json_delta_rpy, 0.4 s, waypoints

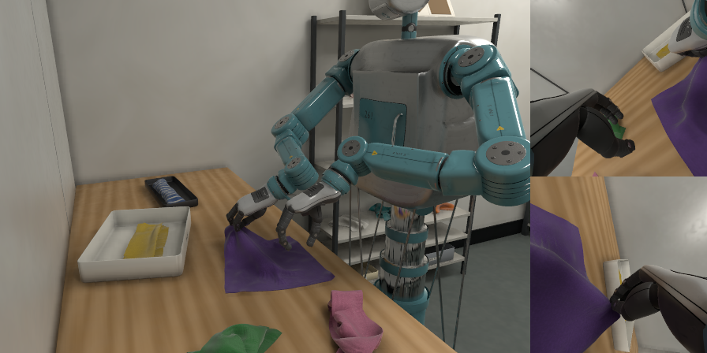R 520 -53 94, 19 -56 -81, 98 14 14, 0, tips 15 49 121, 21 55 124, 4 55 124. L 469 189 143, 14 0 -99, -99 0 -14, 43, tips 15 -18 124, 21 -76 125, 4 -76 125. Base. Camera 839 913 532, -36 -89 -29, -92 38 -2

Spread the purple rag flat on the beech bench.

{"right": {"position": {"x": 23.8, "y": -24.5, "z": -19.7}, "rotation": {"roll": 4.2, "pitch": 0.6, "yaw": -1.8}, "thumb": {"thumb_x": 2.3, "thumb_y": 14.1, "thumb_z": -6.9}, "index": {"index_x": -1.5, "index_y": -13.1, "index_z": -5.7}, "middle": {"middle_x": 0.5, "middle_y": -6.6, "middle_z": -3.2}}, "left": {"position": {"x": -0.1, "y": 0.0, "z": 0.1}, "thumb": {"thumb_x": 0.1, "thumb_y": 0.3, "thumb_z": 0.0}, "index": {"index_x": 0.0, "index_y": 0.6, "index_z": 0.0}, "middle": {"middle_x": 0.0, "middle_y": -0.1, "middle_z": 0.0}}, "base": {"forward": 0.0, "left": 0.1, "turn_left": 0.0}}
